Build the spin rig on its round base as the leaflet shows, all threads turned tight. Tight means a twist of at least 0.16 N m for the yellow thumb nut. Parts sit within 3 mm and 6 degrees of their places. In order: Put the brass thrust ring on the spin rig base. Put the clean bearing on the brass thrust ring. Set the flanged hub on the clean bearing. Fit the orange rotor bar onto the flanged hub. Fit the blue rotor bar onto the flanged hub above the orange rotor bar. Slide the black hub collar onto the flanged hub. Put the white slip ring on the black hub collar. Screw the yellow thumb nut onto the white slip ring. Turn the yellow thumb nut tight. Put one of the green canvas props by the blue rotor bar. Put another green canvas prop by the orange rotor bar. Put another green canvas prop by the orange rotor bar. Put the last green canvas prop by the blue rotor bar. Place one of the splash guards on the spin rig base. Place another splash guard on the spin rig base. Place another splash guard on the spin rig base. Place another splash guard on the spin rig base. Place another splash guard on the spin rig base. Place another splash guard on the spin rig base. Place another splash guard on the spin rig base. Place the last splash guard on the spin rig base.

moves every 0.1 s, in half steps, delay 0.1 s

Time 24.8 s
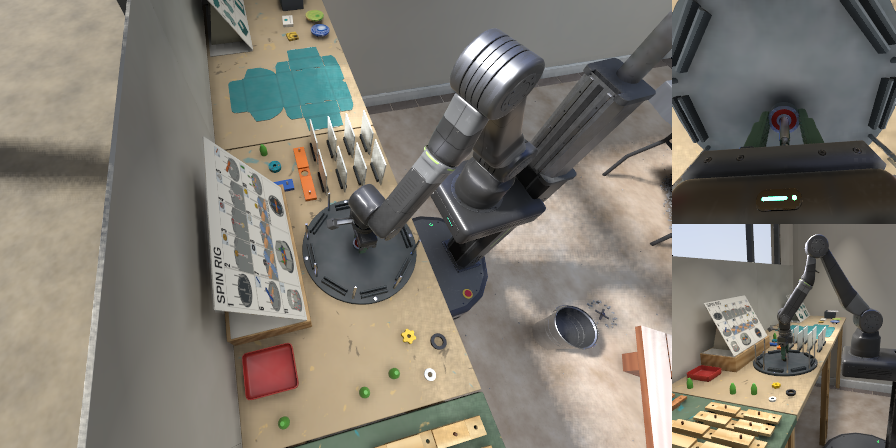C560 R521719358500600500476500597040e562578365

hold
R501500502500502500520
hold
hold
hold
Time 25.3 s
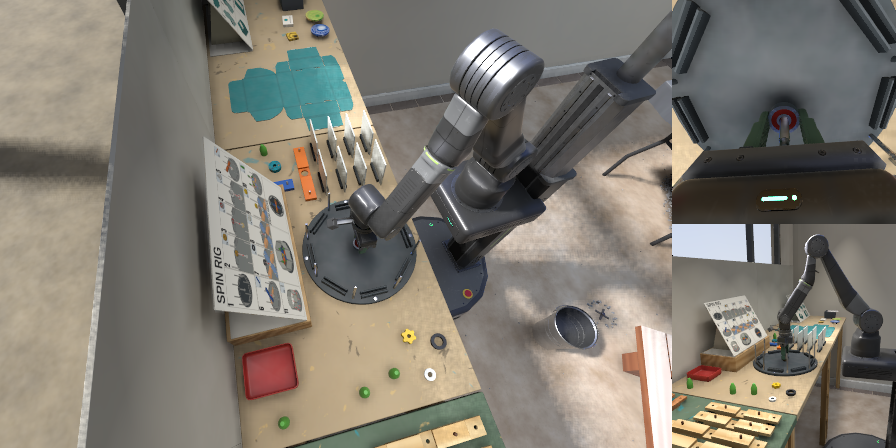C560 R521719358500600500477500597059e562578365

hold
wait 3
R503480500500500500484
R503456500
R501430502
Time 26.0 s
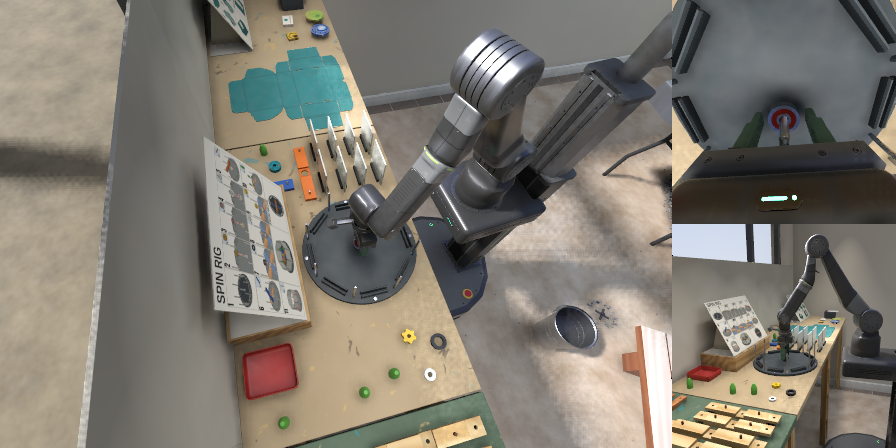C560 R521717358500600500477500597060e565575367

R495412504
R476410518500500503500
R455420537498502504500
R436438551499502506500
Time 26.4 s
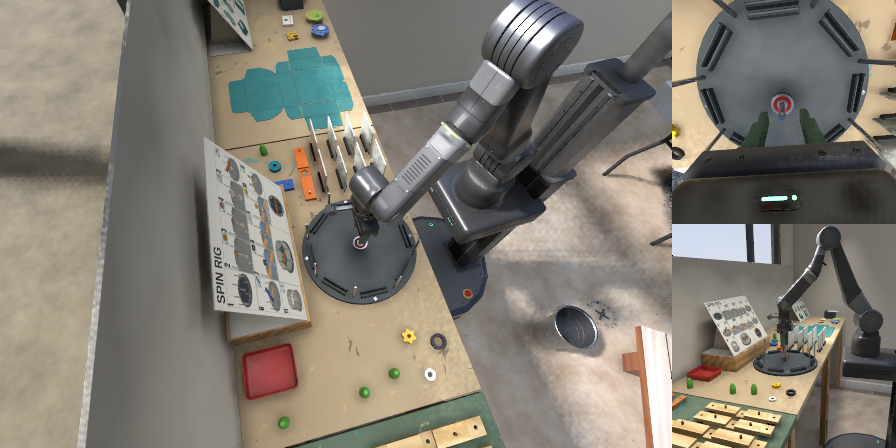C560 R517698361498600500477500597044e575567377

R422454559499502506500
R416468561498504507500
R414476565499504508500
R414480565500502510500
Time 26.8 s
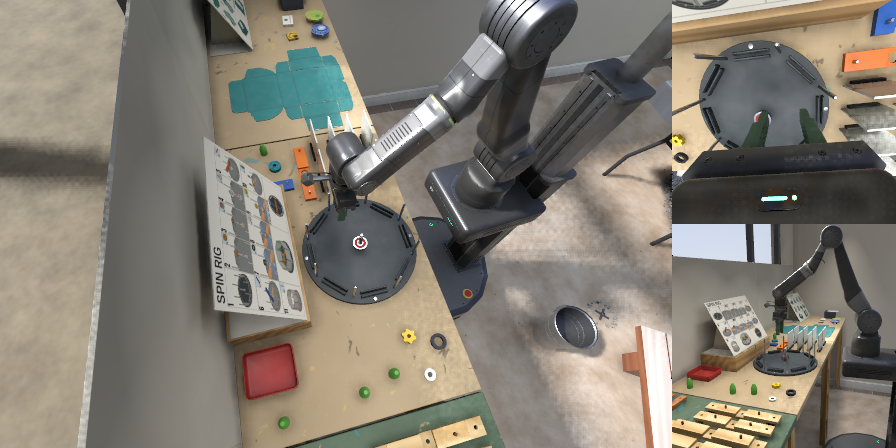C560 R500689374494600498480501598044e570568384

R414482565500502510500
R414482565499504508500
R414482565499504508500
R414482565499504508500
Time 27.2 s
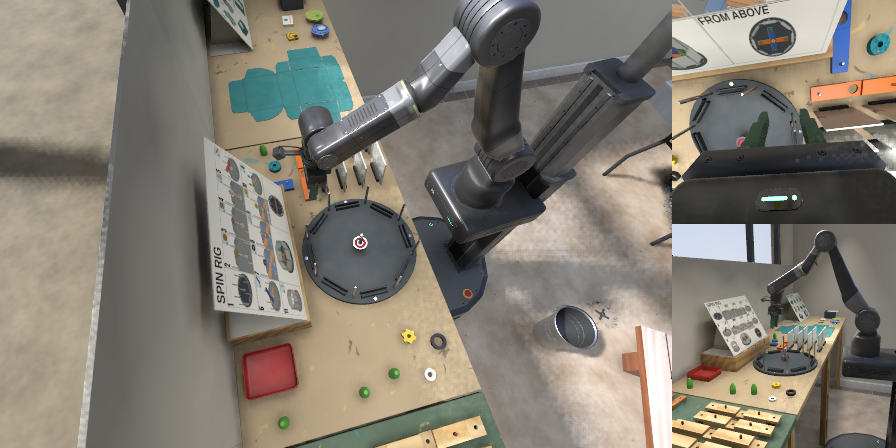C560 R480685388488599497482501598044e560572390

R415484564499504508500
R414486565500504510500
R414488565500504510500
R414492565499502508500
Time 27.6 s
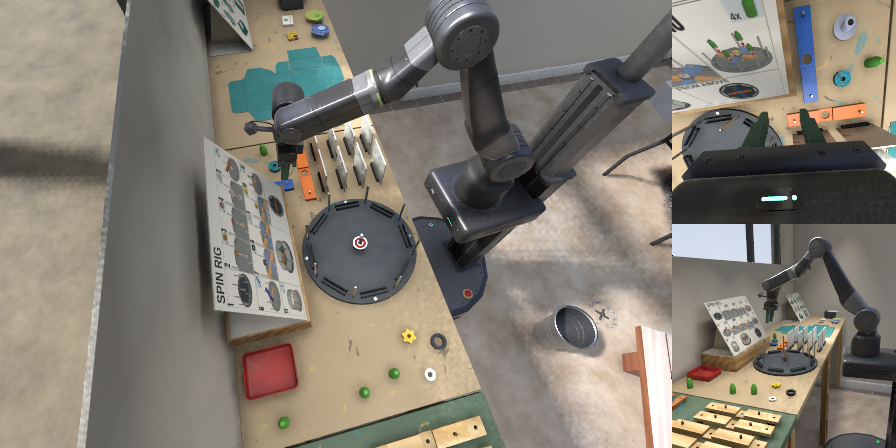C560 R460682403481598497485501599044e549579396

R414498565499502508500
R414508565500504510500
R415516564500504510500
R419530561500504507500
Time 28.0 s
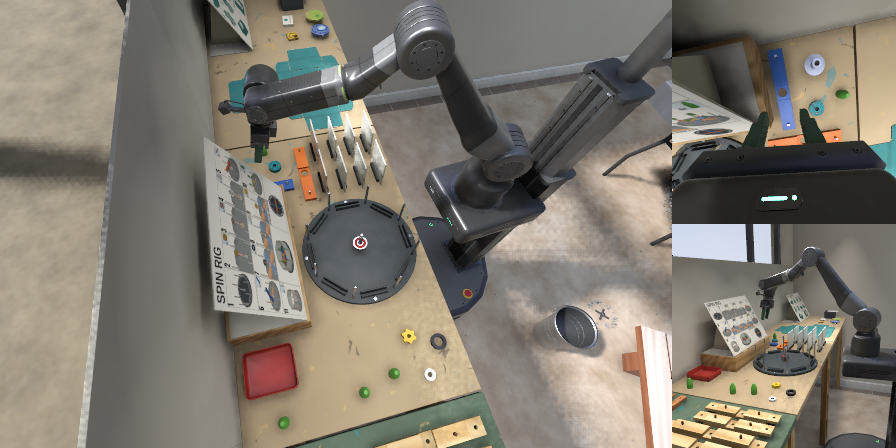C560 R440683417476597496487501599044e536592403

R423544558500504507500
R435562549499502508500
R447576540500502507500
R465580524501502504500
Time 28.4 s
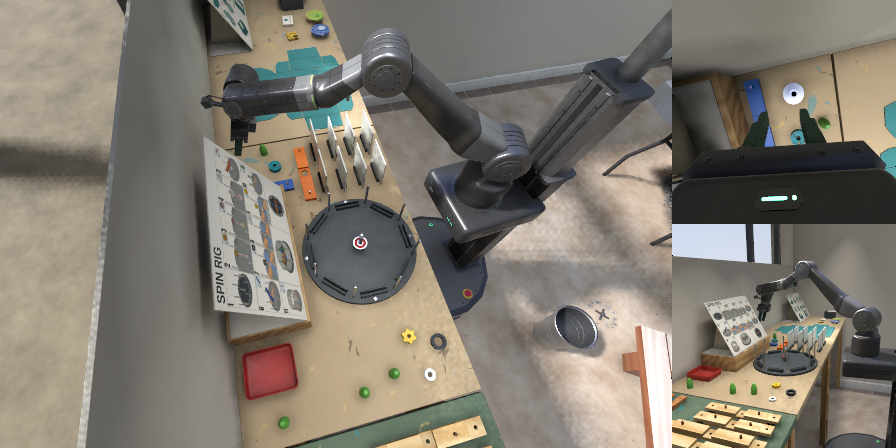C560 R423694430471596496489501599044e524610409

R481576512
R492562506500500503500
R500546503500500503500
R502522499
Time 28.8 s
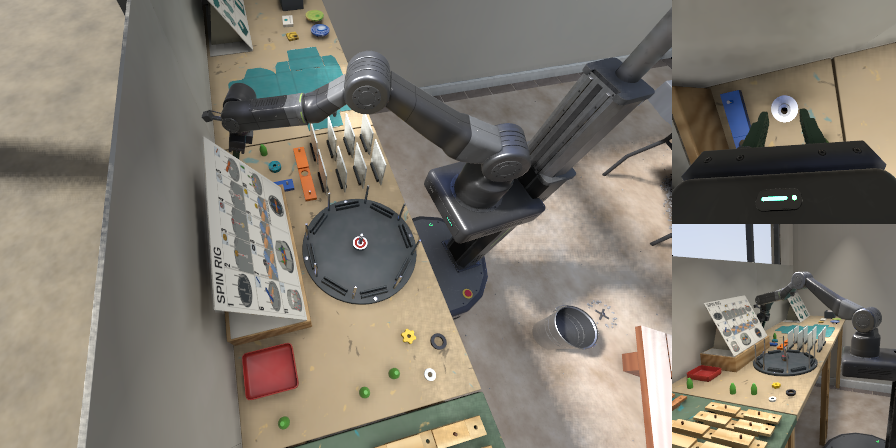C560 R419710433470595496489501599044e519619411

R503504498
hold
hold
hold
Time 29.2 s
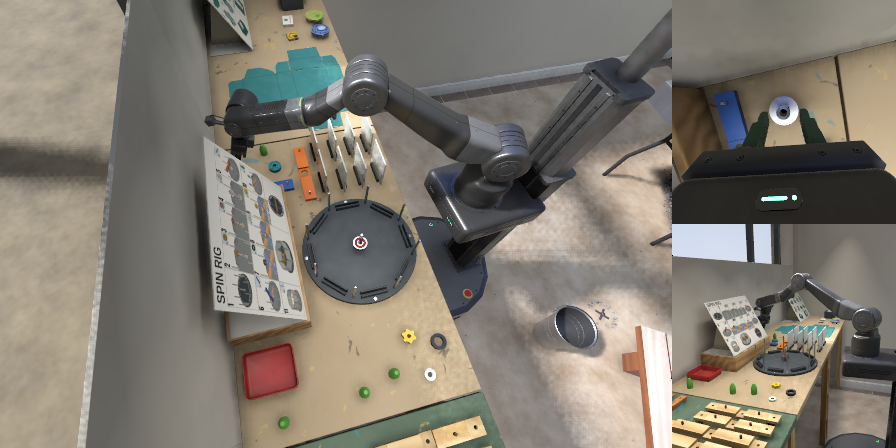C560 R419712433469595496490501599044e519619411

hold
R502496496
R504496495
hold
hold
R502498499
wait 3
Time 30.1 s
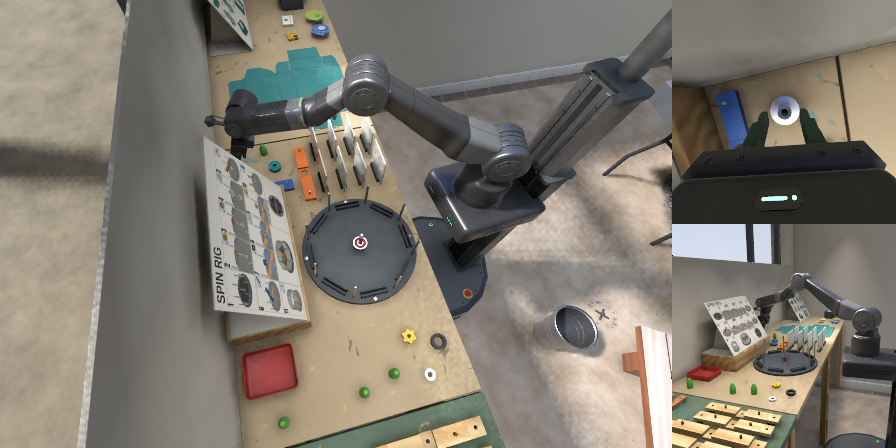C560 R419712432469595496490501599044e519619410

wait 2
R502518499
R502538499
R500546500
R502540499
R502526499
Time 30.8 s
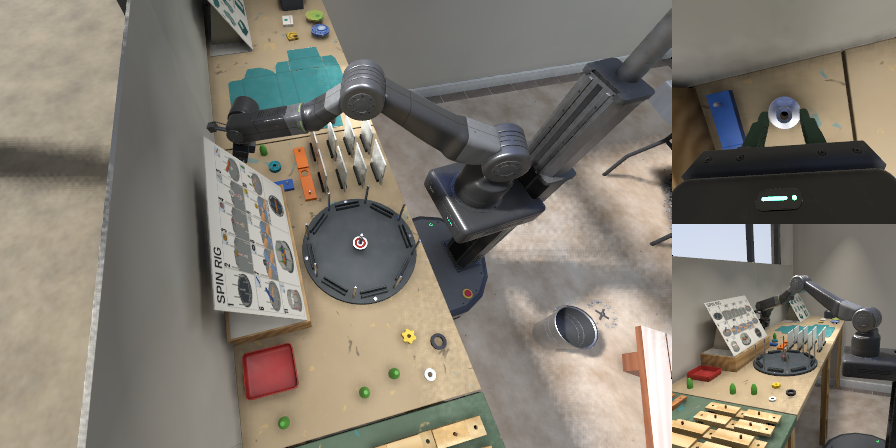C560 R419720432469595496490501599044e517624411

R502514499
R502504499
hold
R503498498500500500467
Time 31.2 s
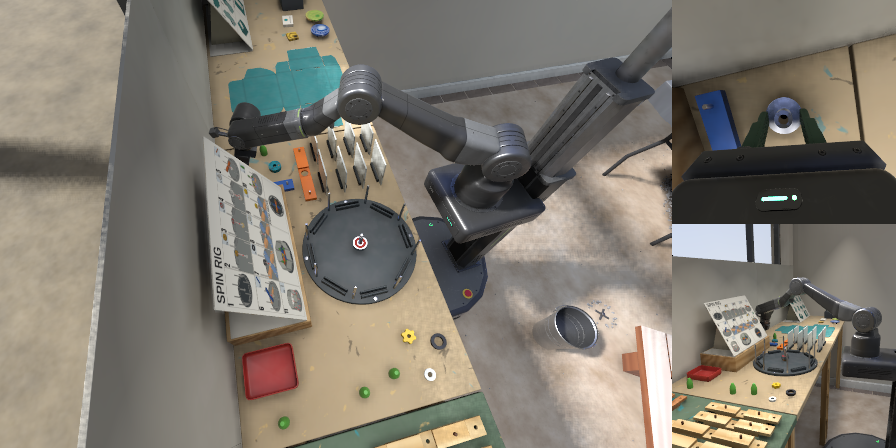C560 R418724432469595496490501599044e516626411

hold
hold
hold
hold
hold
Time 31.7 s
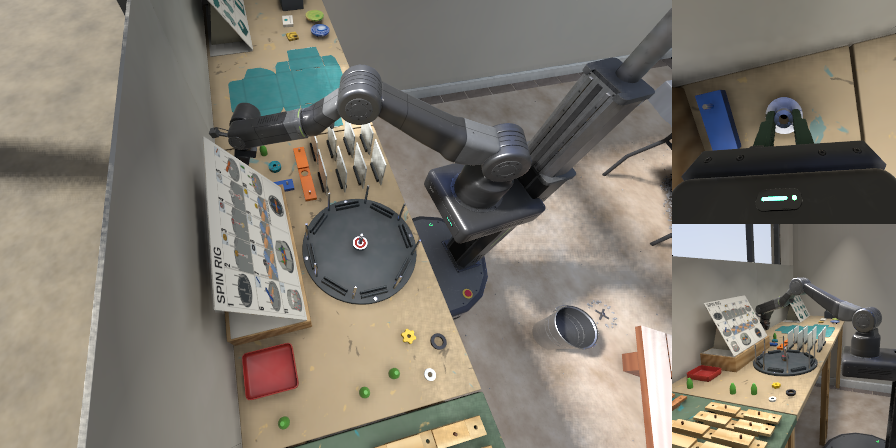C560 R418724432469595496490501599023e516626411

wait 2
R503478500
R504454499
R508426494501502502500
R516408488500504500500
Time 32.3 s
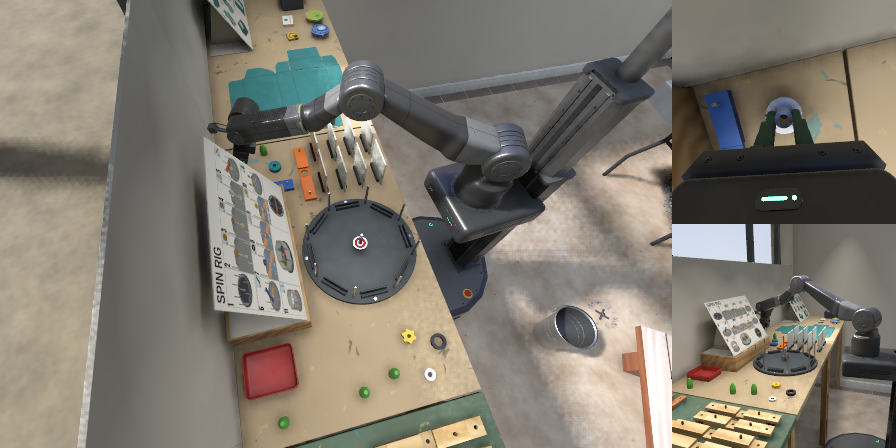C560 R419715432469595497490500600023e519620410

R527400480500508500500
R540402473500512500500
R552410463500514500500
R561420454500516500500
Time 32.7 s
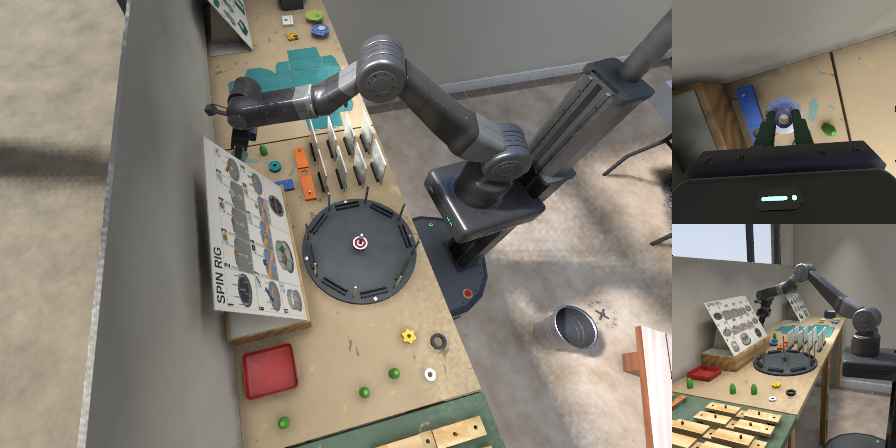C560 R427694426469595499499501600023e529601406

R570432447500520500500
R578444444502522499500
R581454441502524499500
R584464439499524498500
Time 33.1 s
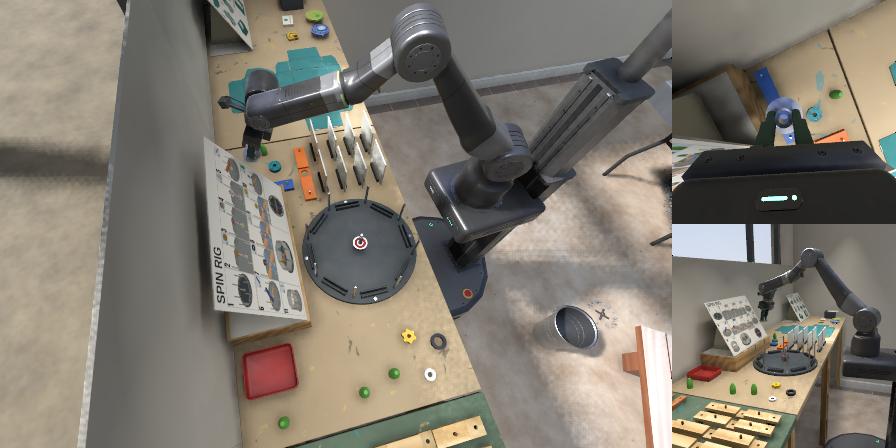C560 R444681414469595505515500599023e544584398

R587472436499524498500
R587478436500526500500
R589484435500526500500
R589490435499526498500
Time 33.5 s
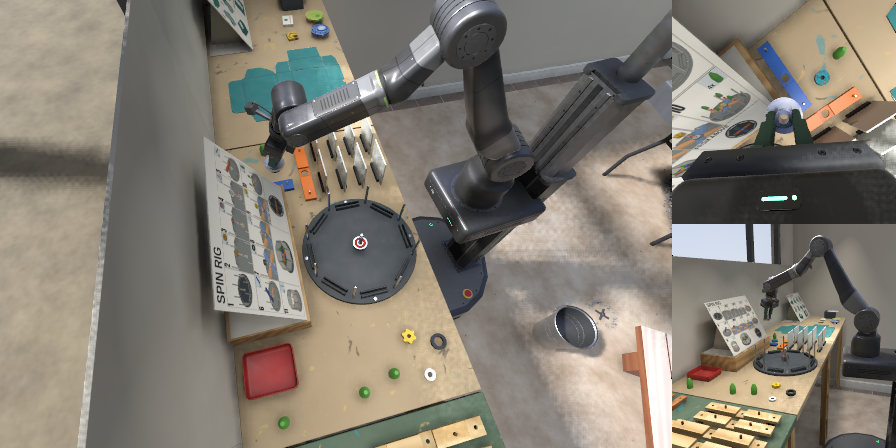C560 R463676400470595511535500594023e559573391

R589492435499526498500
R589496435500526500500
R589500435500526500500
R589502435499526498500
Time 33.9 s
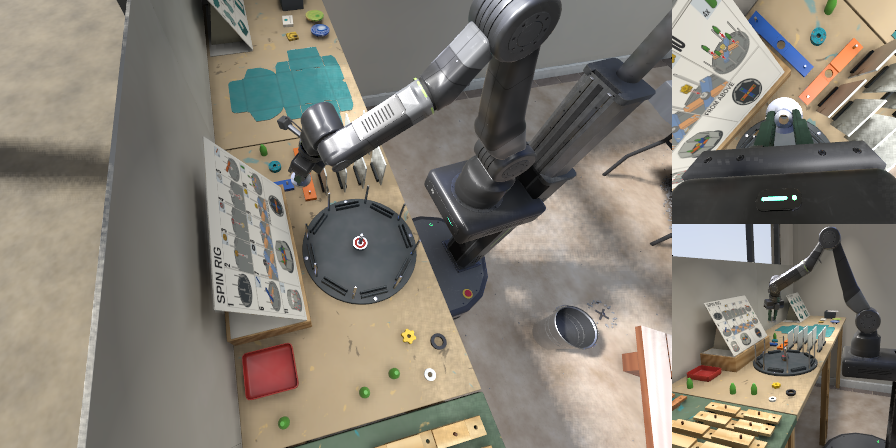C560 R483676386473595516553500585023e573566386

R590506437499526498500
R590510437500524500500
R589516438500524500500
R587524439499526498500
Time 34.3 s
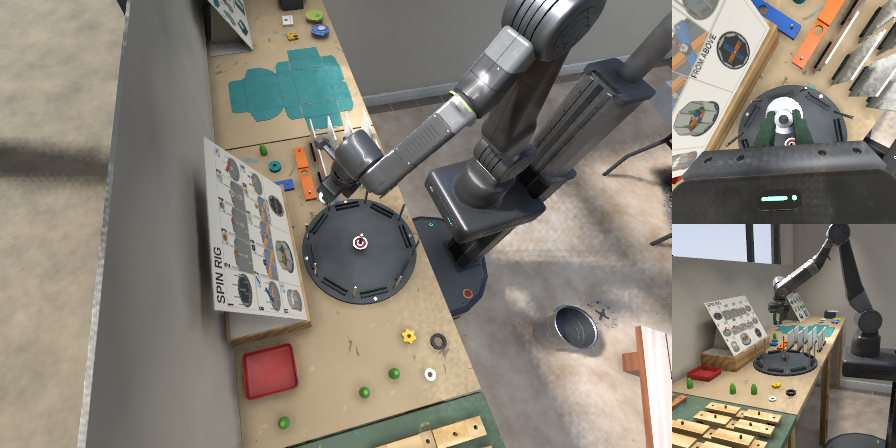C560 R503678372476595522568500573023e583563381

R583538440499524498500
R575550446499522498500
R557560459499518498500
R540564473497512500500
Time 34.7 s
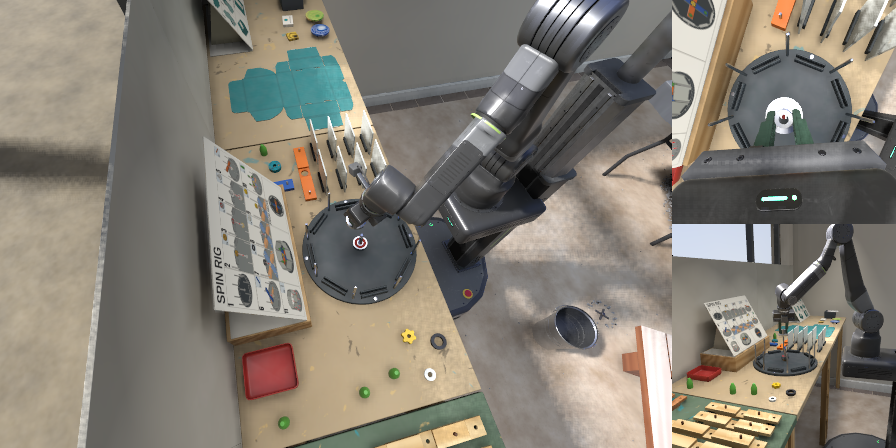C560 R519689360481595525579500561023e584565373

R522556486
R509540496500502500500
R502520499
R502506499
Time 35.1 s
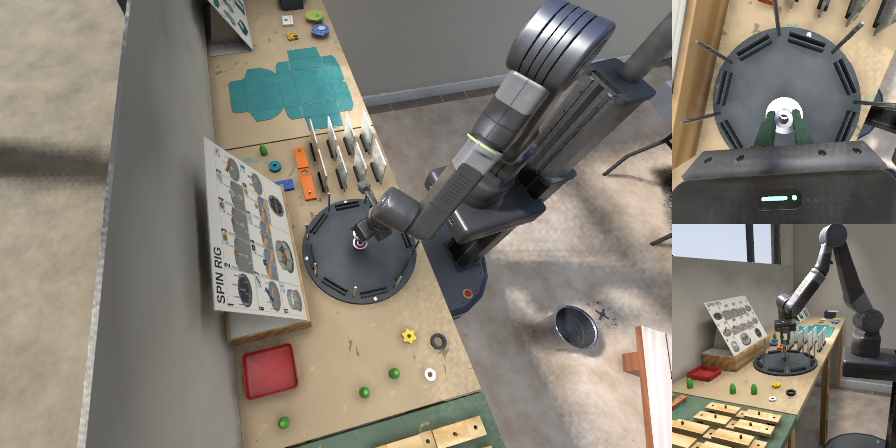C560 R521698358481595525581500559023e580568367

hold
hold
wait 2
R501498504
R499500506
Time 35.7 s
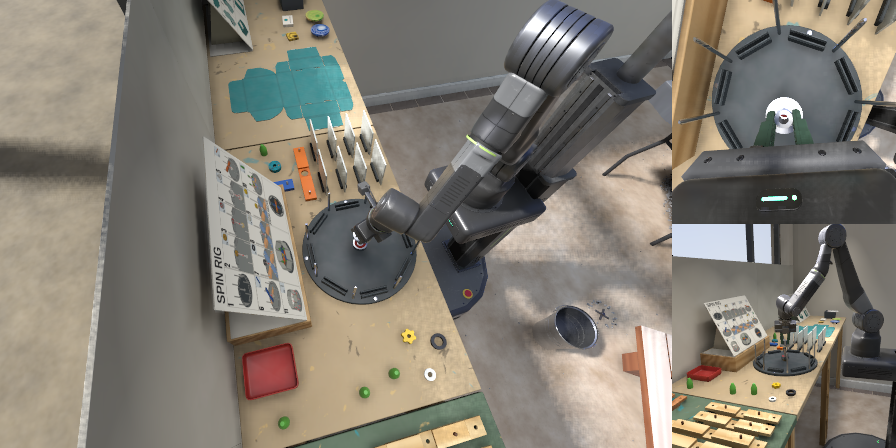C560 R522698358481595525581500559023e580568367

hold
hold
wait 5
R502502503
R502506503
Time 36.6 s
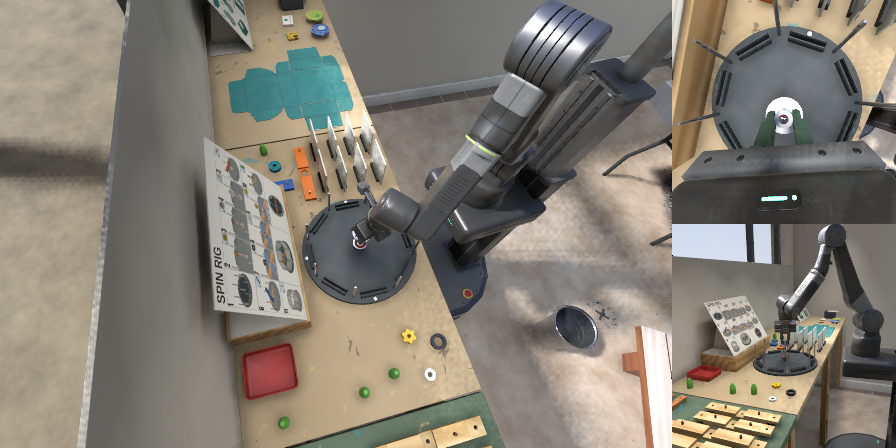C560 R521699358481595525581500559023e580568367

R501508502
R501508502
R501508502
R501508502
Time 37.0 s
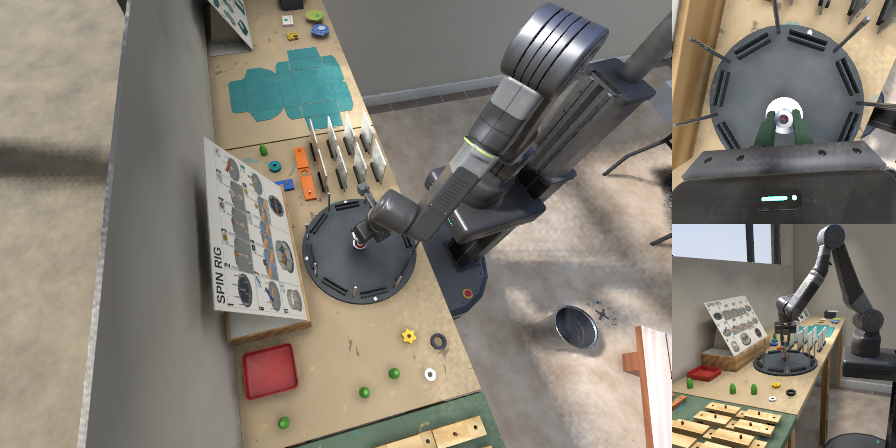C560 R521701358481595525581500559023e578569366

R501508502
R501508502
R501508502
R501506502
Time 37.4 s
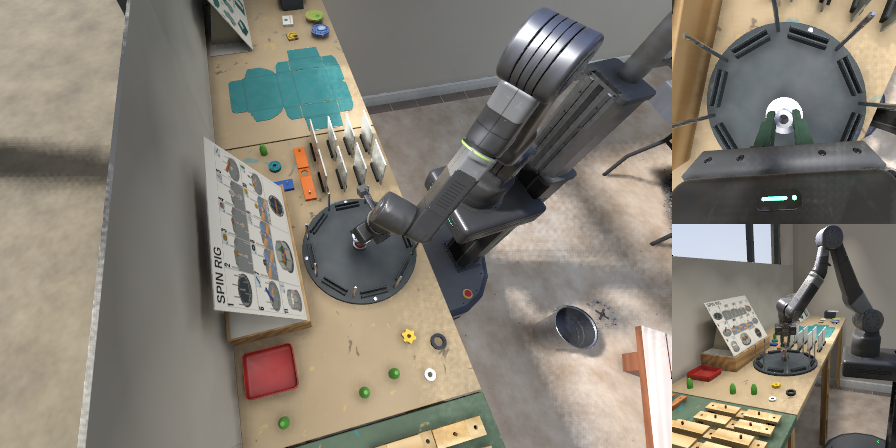C560 R521703359481595525581500559023e577570365

hold
hold
hold
R501516502
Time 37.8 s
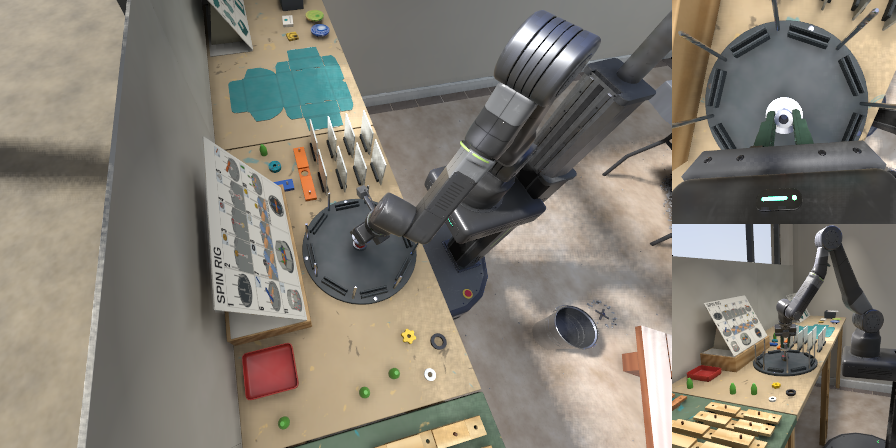C560 R521704359481595525581500559023e577571365

R501532502
R501538502
R503534500
R503524500
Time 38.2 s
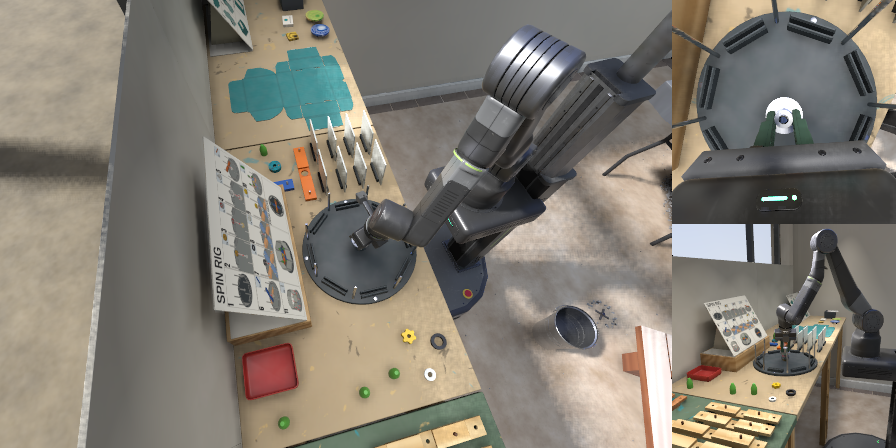C560 R521711358481595525581500559023e571575360

R501512502
hold
hold
R501500502500500500517
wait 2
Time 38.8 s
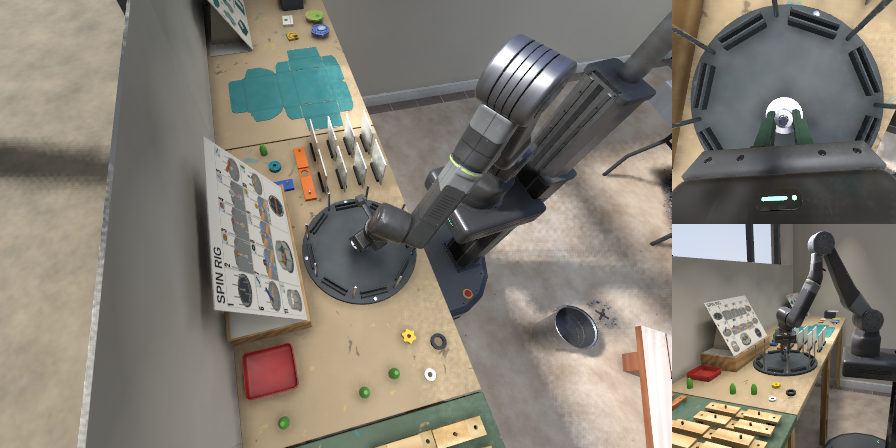C560 R521713358481595525581500559023e570576360

hold
hold
hold
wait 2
R501482504500500500540
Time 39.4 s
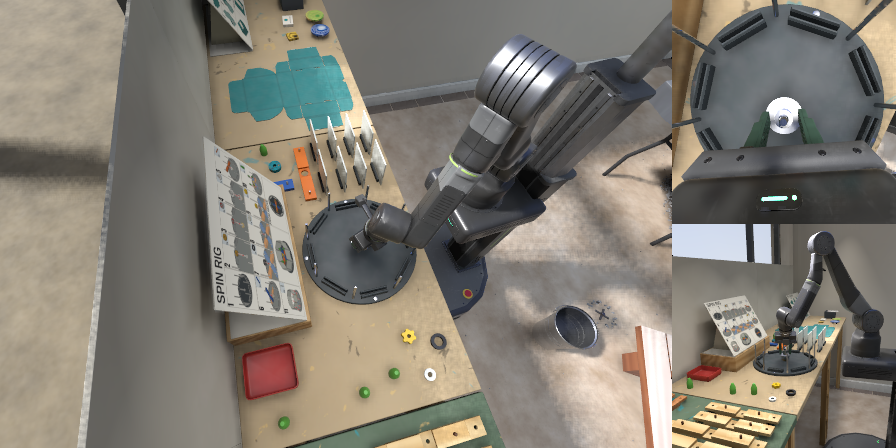C560 R521713358481595525581500559040e570576359

R497464510497502500540
R485452526496504498540
R471450547495506496540
R457458565494510495532
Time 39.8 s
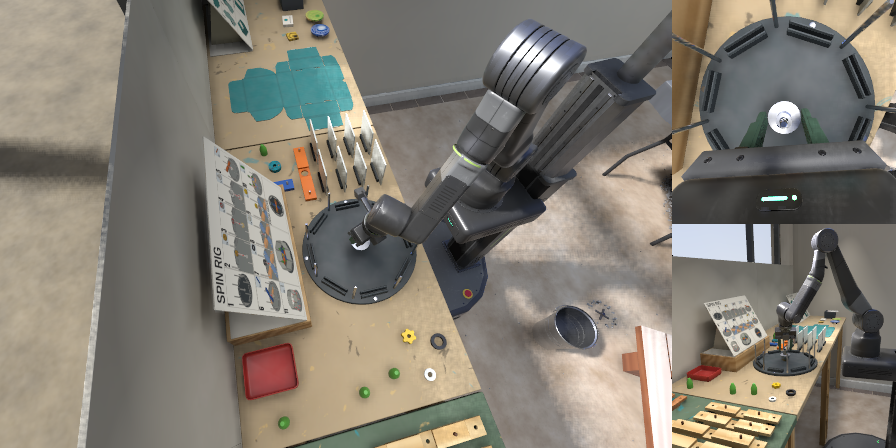C560 R519705363483596524582500557070e573571368

R449466576494512495500
R445474579492514496500
R446478581492514496500
R446484581492512496500
